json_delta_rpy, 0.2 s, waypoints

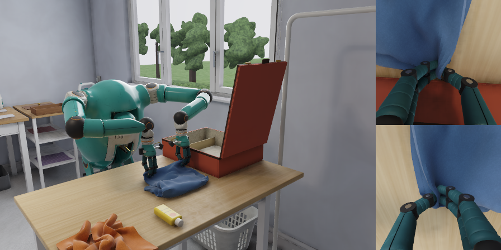R 465 -66 42, 4 0 -100, 100 1 4, 0, tips 0 -6 146, 12 5 148, -12 5 147. L 466 139 42, 4 0 -100, -100 0 -4, 0, tips 0 9 146, 12 -6 147, -12 -6 147. Base. Camera 1625 -822 624, -73 63 -25, 65 76 -1

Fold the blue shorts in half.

{"right": {"position": {"x": 11.0, "y": 0.0, "z": 21.0}, "rotation": {"roll": -0.1, "pitch": 0.0, "yaw": -0.1}, "thumb": {"thumb_x": 0.0, "thumb_y": 29.4, "thumb_z": -19.1}, "index": {"index_x": 0.0, "index_y": -25.4, "index_z": -14.5}, "middle": {"middle_x": 0.0, "middle_y": -24.0, "middle_z": -14.1}}, "left": {"position": {"x": 11.0, "y": 0.0, "z": 25.0}, "thumb": {"thumb_x": 0.0, "thumb_y": -30.7, "thumb_z": -19.3}, "index": {"index_x": 0.0, "index_y": 24.7, "index_z": -13.7}, "middle": {"middle_x": 0.0, "middle_y": 23.5, "middle_z": -13.0}}, "base": {"forward": 0.1, "left": 0.2, "turn_left": 0.0}}
